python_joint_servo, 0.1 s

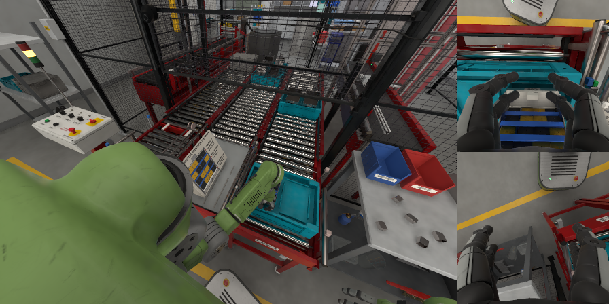R joints 19 -33 54 97 107 162 -2, 355 -292 198, 0 0 -100, 0 100 0, 126, tips 18 -74 147, 18 74 147, -18 74 147, -18 -74 147. L joints -4 -23 62 69 128 137 61, 452 172 170, 0 0 -100, -33 94 0, 47, tips 19 32 146, 18 -32 146, -18 -32 147, -18 32 147. Torso joints 839. Base. Head 43 46. Camera 92 55 887, 51 48 -72, 68 -73 0
right.servo_j([0.332, -0.577, 0.946, 1.685, 1.872, 2.834, -0.032])
right.gripper.move(0.126)
right.move_thumb(0.018, -0.074, 0.147)
right.move_index(0.018, 0.074, 0.147)
right.move_middle(-0.018, 0.074, 0.147)
right.move_ring(-0.018, -0.074, 0.147)
left.servo_j([-0.067, -0.401, 1.087, 1.197, 2.234, 2.399, 1.063])
left.gripper.move(0.047)
left.move_thumb(0.019, 0.032, 0.146)
left.move_index(0.018, -0.032, 0.146)
left.move_middle(-0.018, -0.032, 0.147)
left.move_ring(-0.018, 0.032, 0.147)
torso.move(0.839)
base.move(0.000, 0.000, 0.000)
head.move(0.750, 0.799)

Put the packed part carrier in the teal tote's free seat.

right.servo_j([0.332, -0.575, 0.945, 1.683, 1.872, 2.834, -0.031])
left.servo_j([-0.064, -0.424, 1.255, 1.129, 2.107, 2.567, 0.933])
left.gripper.move(0.056)
left.move_thumb(0.019, 0.037, 0.146)
left.move_index(0.018, -0.038, 0.146)
left.move_middle(-0.018, -0.037, 0.147)
left.move_ring(-0.018, 0.037, 0.147)
